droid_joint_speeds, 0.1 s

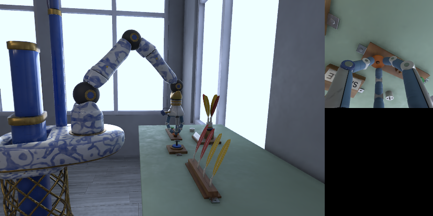R joints -16 35 -15 106 13 40 -82, 515 34 38, 1 0 -100, 25 97 0, 23, tips 0 -21 145, 16 9 145, -17 10 146. Torso joints 497. Base. Camera 35 -977 345, 36 92 -16, 93 -37 2

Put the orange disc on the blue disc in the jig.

[-0.01, -0.04, -0.01, 0.00, -0.01, 0.04, 0.01, 0.94, 0.000, 0.010, -0.010, -0.020, 0.000, -0.010, 0.010, -0.010, -0.010, -0.001, 0.000, 0.000, 0.00]
